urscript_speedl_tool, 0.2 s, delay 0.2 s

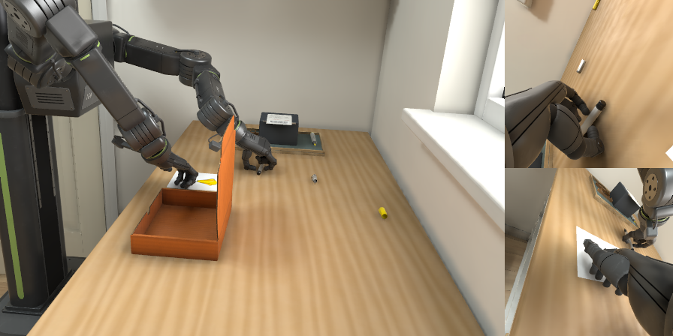R -169 444 1007, 1 100 1, 56 -2 83, 0, tips 54 80 67, 19 67 89, 4 71 93, -11 66 89, -27 58 76. L 45 442 1169, 18 94 30, -97 13 19, 11, tips 14 -22 90, 15 -55 91, 6 -37 61, -8 -35 52, -18 -32 48. Base. Camera 443, 2 35 94, 100 -5 0

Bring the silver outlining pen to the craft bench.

speedl(in_tool([0.000, 0.000, 0.000, 0.00, 0.00, 0.00]), a=5) # right
rq_move(255) # right
set_thumb([0.000, 0.000, 0.000]) # right
set_index([0.000, 0.000, 0.000]) # right
set_middle([0.000, 0.000, 0.000]) # right
set_ring([0.000, 0.000, 0.000]) # right
set_little([0.000, 0.000, 0.000]) # right
speedl(in_tool([-0.025, -0.010, -0.071, 0.00, 0.00, 0.00]), a=5) # left
rq_move(209) # left
set_thumb([0.000, 0.000, 0.000]) # left
set_index([0.000, 0.000, 0.000]) # left
set_middle([0.000, 0.000, 0.000]) # left
set_ring([0.000, 0.001, 0.005]) # left
set_little([0.000, 0.000, 0.000]) # left
set_base([0.000, 0.000, 0.00])
